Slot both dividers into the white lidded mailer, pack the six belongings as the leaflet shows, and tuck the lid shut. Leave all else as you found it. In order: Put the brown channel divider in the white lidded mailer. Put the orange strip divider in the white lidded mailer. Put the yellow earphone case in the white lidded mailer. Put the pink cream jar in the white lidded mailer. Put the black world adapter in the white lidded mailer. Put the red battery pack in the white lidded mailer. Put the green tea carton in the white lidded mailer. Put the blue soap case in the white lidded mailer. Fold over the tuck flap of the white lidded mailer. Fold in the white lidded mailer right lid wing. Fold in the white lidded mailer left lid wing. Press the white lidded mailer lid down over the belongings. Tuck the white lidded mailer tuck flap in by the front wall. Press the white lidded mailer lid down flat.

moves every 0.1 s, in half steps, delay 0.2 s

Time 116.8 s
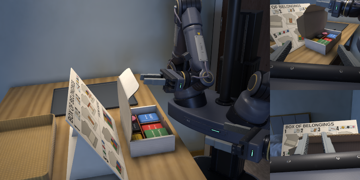C524 R501581452406483471471500596030e549530520 L551603402424507564565513575110e630556419

hold
hold
hold
hold
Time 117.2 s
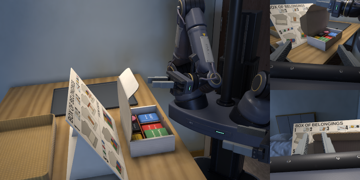C524 R505580446407483467467500594030e551530514 L558603399421507561561513578110e638556420

R489490507503500499500 L489496507499500497493
R475480518506500494503 L473494514497502493475
R458468535513498487500 L452490522494504487500
R450462552521494480508 L437488527490504482460
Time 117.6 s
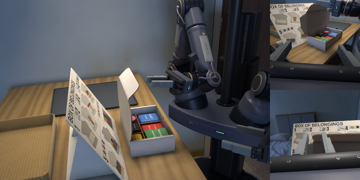C524 R504579447407484467466499594030e550529515 L556603399421508561561512578110e637556420

R451464573528490473500 L422486532486504477465
R458472592533486464511 L412486533485506475466
R476488605534482460500 L406486532484506472500
R493502612535480458500 L404486531483506471500
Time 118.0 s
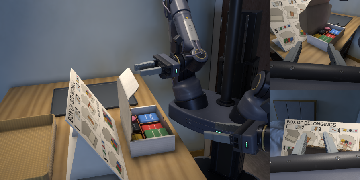C524 R494572458408504461461489592041e539523538 L542601404425523562566509575054e631552422

R503516614531476460500 L404486531482504472500
R505526615526474462500 L404486531482502475500
R498536611519470465500e443614664 L405484534481500477500
R487544599514466469500e450632645 L407484535480500479500
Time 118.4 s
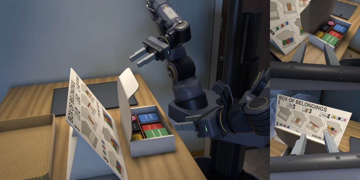C524 R493574480421539453443483581041e523531578 L523598410435544561570504571042e617549425

R466552583510464471500e459642622 L409484534481500481500
R449554565510462476500e466638594 L413484536482498484500
R434552547511460478500e464622560 L420484536484498488500
R430542530511464486500e463588527 L434484532489498491500
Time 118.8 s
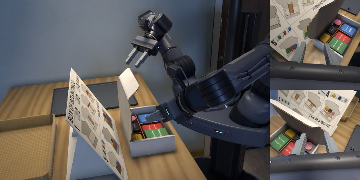C524 R489582498441557442425489566041e513556608 L506596416442559556571503570042e601549430

R444530515511474490500e467554508 L452488525494498494500
R462520509508484495500 L468490518497498498500
R485508505504492498500 L486494508
R496500502
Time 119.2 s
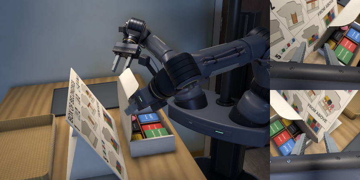C524 R475592505466568435410496543041e505577616 L490593423447569550570503571042e589551436

hold
hold
hold
hold
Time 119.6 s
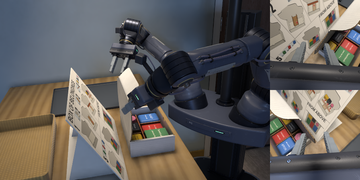C524 R473592505468569435409497541041e504579616 L489592424446569549570504571042e587552436

R504498500 L504498500
R505496499
L505498499
R504498498
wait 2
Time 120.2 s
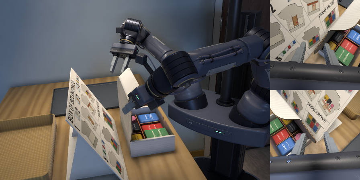C524 R474592505468569435409496541041e504578616 L489592424446569549570504571042e587552436

R504506498 L502506504
R505514496 L500514507
R505528491 L500526512
R506536487502502501500 L502536515500498500500
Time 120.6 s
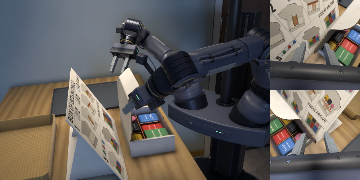C524 R474593505468569435409497541041e504578616 L489593424446569549570504571042e587551436

R508536486502506501500 L505536515498494499500
R512526488501512498496 L508528514498488499496
R517516491501522498500 L512516514498478496500
R520506494504530498500e517434475 L517506515498470496500
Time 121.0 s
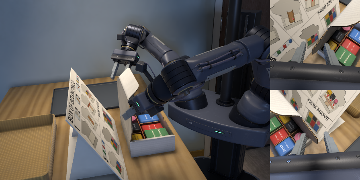C524 R474600502467569436410496542041e504576615 L489600426446569548569504573042e589550437

R524500496505536496500e521422466 L521498512496464495500
R524498496505538496496e521420457 L521498512497462493496
R523498493505538496500 L518498513499462495500
R521498492503538495496 L516500517499462495496
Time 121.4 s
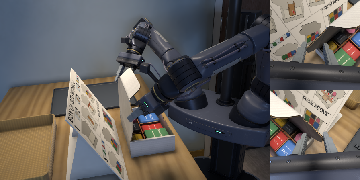C524 R478602501457571445419497559038e507564611 L491602429439571535553504584038e595542442

R521498489501538494500 L515500518500462493500
R520498486500538496496 L513498524500462493496
R519496484500538496500 L509498527501464494500
R518498483500538496496 L509498527503462495496
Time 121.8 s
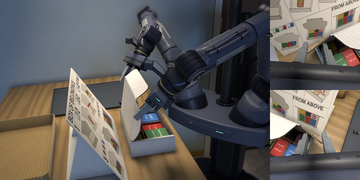C524 R481602500446575461439497579031e513548600 L494602431435574516528503596032e601534452

R518498483499538495500 L507500523503462495500
R515498483499538495496 L505500522503462495496
R512498484499536495500 L505500522503464495500
R511498486499532495496 L504500521502466497496
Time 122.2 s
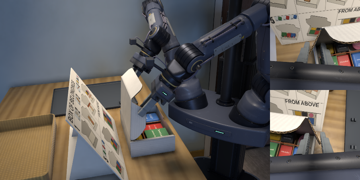C524 R484602497440576477462498593025e519535585 L496602435436577500501501600026e602529463

R509498489498526496500 L503500518502474497500e483496560
R508498491497516498496 L502498513501484498496e484498546
R505498496498508499500 L500498507501492498500
R504498498500502500497 L501498503500496500496
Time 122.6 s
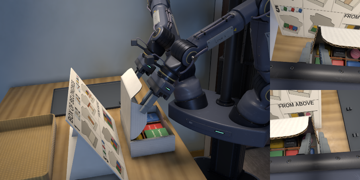C524 R486602494439578490483500599018e525528572 L497602438439578487480500598019e600527475

hold
R503498499500500500497 L502498501500500500497
hold
R502498501500500500497 L501498503500500500497
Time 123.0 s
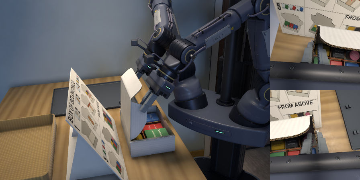C524 R487602493439579493488500599012e526527570 L497602439440579484474500597012e598527478

hold
hold
hold
R502500501500500500497
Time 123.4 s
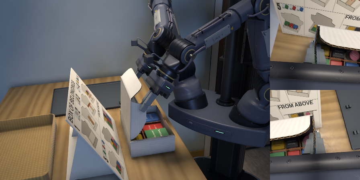C524 R487602493439579492488500599003e526527570 L497602439441579484474500597003e598527479

hold
R506502501499500506500 L505502503500502504500
R512504503498500511506 L511504505498502511500
R520510505496500521500 L520510505496500521500e533492492
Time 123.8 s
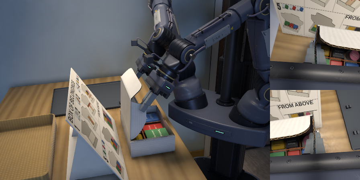C524 R487602493439579492488500599002e526527570 L497602439440579484474500597002e598527479

R527514505495500527500 L526514507497500528500e545490476
R529518506495502532500 L531520507495500532500
R530520504495502532500 L531522507495500532500
R527520505494500529500 L529524506494500529500
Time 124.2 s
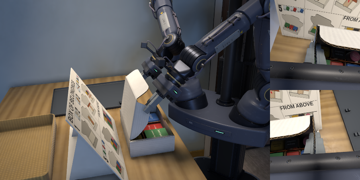C524 R491604494427567490488502599002e527527568 L501604440428567482475498597003e605526476

R525520506494498529500 L527524505495500527500
R523520505495500527500 L524524503495500527500
R523524505495500532500e585490397 L526528504494500529500
R523528505493500535500e610502373 L526530504494502534500
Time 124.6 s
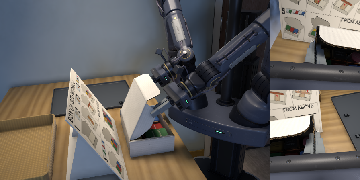C524 R496608495414549487487503599003e534523557 L506608441415549479475497597003e614528458

R523530505493500535500e624524357 L523534505494502536500
R521532504493500535500e625550351 L520534505494500536500
R519532504493500535500e622572356 L517536506495500535500
R517530503495500532500e608586376 L514532504495500532500
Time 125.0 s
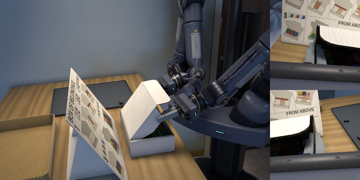C524 R500613496405528486487505599003e555524532 L510613442407528478476496597003e613536442

R512524503495500523500 L510526503495500523500
R508516502498500515500 L507518504498500515500
R503508502499500506500
L501504503
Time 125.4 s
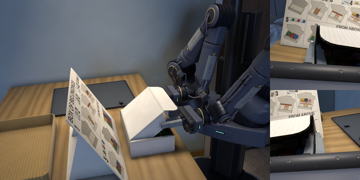C524 R504620496401504485485506599002e577540507 L514619442403504478477495597003e602549430

hold
hold
L501502503500500500518
hold
hold
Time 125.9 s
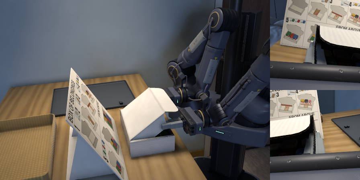C524 R504620496401502485485506599002e580543503 L514620442403502478478494597002e600552428

hold
hold
hold
L506498501
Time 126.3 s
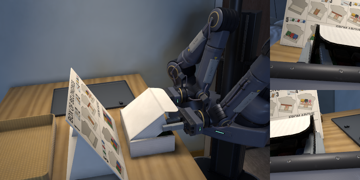C524 R504620496401502485485506599002e580543504 L514620442403502478478494597020e600552428

L517498503
L535498505
L553498504
L562496493498498496500e540480503
L561494476495496492500e554468512
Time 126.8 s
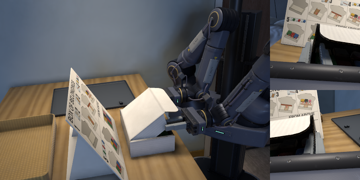C524 R504620496401502485485506599002e580543504 L516620443403502478478494597020e602552427

L549490457490494485500e568450530
L534486441488492474500e580436553
L512482435484492465500e577428574
L490482440487494459500e558438577
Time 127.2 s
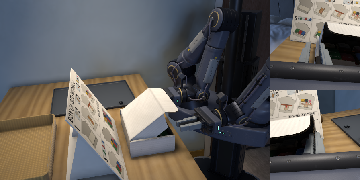C524 R504620496401502485485506599002e580543504 L528620440403505476476497597020e612546430

L461486453493496461512
L431486463498498464500
L414492476506502466537
L408492486512506468500
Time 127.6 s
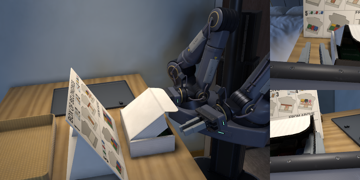C524 R504620496401502485485506599002e580543504 L528616426409529470473514595020e624534443

L414492499519510465540
L420492512527518463532
L435496526534526467500
L445500532541532471500e467544443
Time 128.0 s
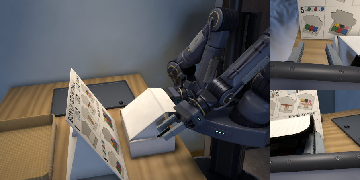C524 R504620496401502485485506599002e580543504 L509615422418552476480512597059e616533447

L453504539542536477500e458554437
L457504544542540481500e451564435
L464508544541544483500
L468510541540546484500
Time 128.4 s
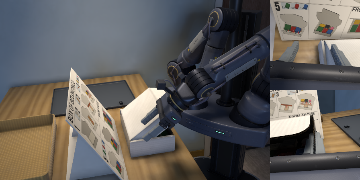C524 R504620496401502485485506599002e580543504 L497614428429570509500487599076e608540438

L474514543536546487500
L476518547534548486500
L482520550532550486500
L488522551527548486500
